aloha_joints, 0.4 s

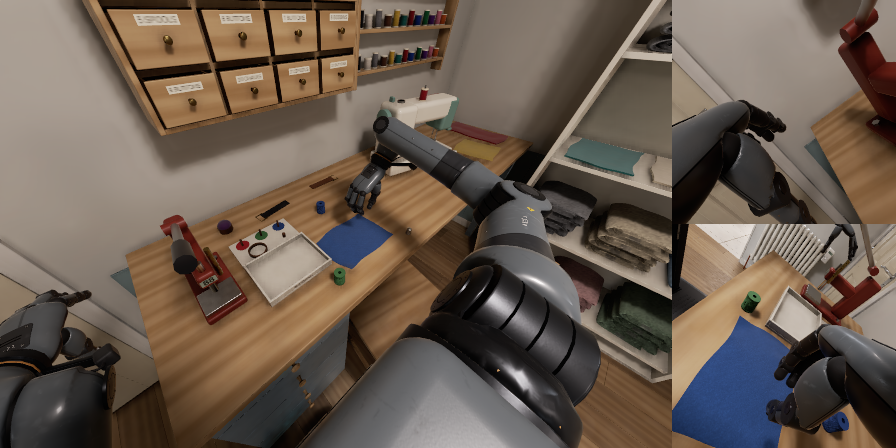R joints 15 79 -5 81 116 -95 -85, 472 -492 99, 1 1 -100, 6 100 1, 24, tips 17 26 123, 25 66 124, 6 68 124, -15 70 121. L joints 1 12 -23 138 -15 -77 24, 518 166 156, 43 0 -90, -90 1 -43, 96, tips 17 13 122, 29 -106 123, 6 -107 125, -18 -107 121. Torso joints 574. Base. Head -41 43. Camera 112 -55 554, 55 -48 -69, -66 -75 0
[0.009, 0.207, -0.394, 2.412, -0.255, -1.341, 0.425, 1.00, 0.017, 0.013, 0.122, 0.029, -0.106, 0.123, 0.006, -0.107, 0.125, -0.018, -0.107, 0.121, 0.262, 1.370, -0.087, 1.420, 2.019, -1.661, -1.489, 0.25, 0.017, 0.026, 0.123, 0.025, 0.066, 0.124, 0.006, 0.068, 0.124, -0.015, 0.070, 0.121, 0.574, 0.000, 0.000, 0.000, -0.718, 0.756]

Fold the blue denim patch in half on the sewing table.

[0.009, 0.207, -0.393, 2.412, -0.255, -1.341, 0.425, 1.00, 0.017, 0.013, 0.122, 0.029, -0.106, 0.123, 0.006, -0.107, 0.125, -0.018, -0.107, 0.121, 0.356, 1.300, -0.165, 1.237, 1.927, -1.781, -1.705, 0.29, 0.017, 0.024, 0.124, 0.025, 0.069, 0.125, 0.006, 0.069, 0.124, -0.015, 0.070, 0.121, 0.574, 0.000, 0.000, 0.000, -0.718, 0.756]
